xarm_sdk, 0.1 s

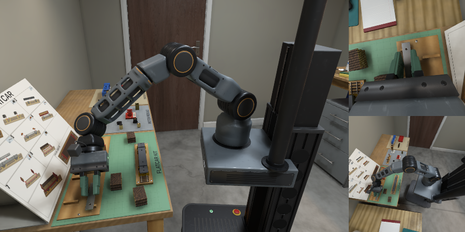R 517 363 34, -17 70 -69, 97 23 0, 19. Base. Camera 274 815 477, 3 -91 -42, -100 -4 1
arm.set_servo_cartesian([517.1, 362.9, 34.0, -180.0, -46.1, 103.4])
arm.set_gripper_position(170)
base.move(0.0, 0.0, 0.0)

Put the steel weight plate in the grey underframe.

arm.set_servo_cartesian([505.2, 343.5, 53.8, -180.0, -46.1, 103.4])
arm.set_gripper_position(87)
base.move(0.1, 0.0, 0.0)
